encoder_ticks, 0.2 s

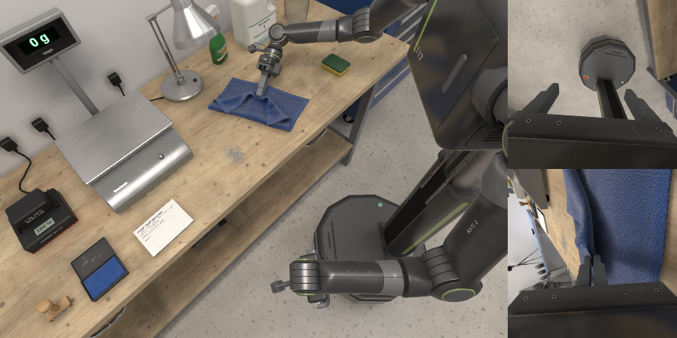R joints 8 34 71 89 -72 3, 503 -328 942, 34 74 -58, -25 -53 -81, 4. L joints -1 15 91 26 -106 10, 331 296 852, -27 -17 -95, 17 -98 13, 110. Torso joints 906. Camera 444 473 1743, 8 -51 -85, -100 -2 -8
2139,2431,2861,3058,1230,2085,4,2040,2223,3082,2342,843,2162,110,906

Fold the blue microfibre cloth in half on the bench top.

2133,2447,2839,3090,1227,2055,0,2041,2223,3081,2342,843,2162,110,906
